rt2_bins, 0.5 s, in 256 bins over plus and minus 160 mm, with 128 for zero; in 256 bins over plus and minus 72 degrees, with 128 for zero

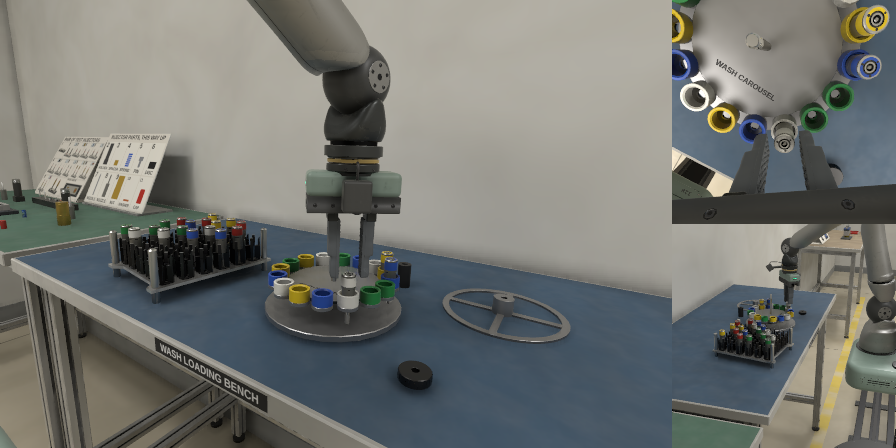R 431 -78 97, 1 0 -100, 64 -77 0, 27. Camera 63 -293 243, 82 53 -21, 55 -84 3

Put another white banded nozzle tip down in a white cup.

0 123 195 158 128 128 128 193
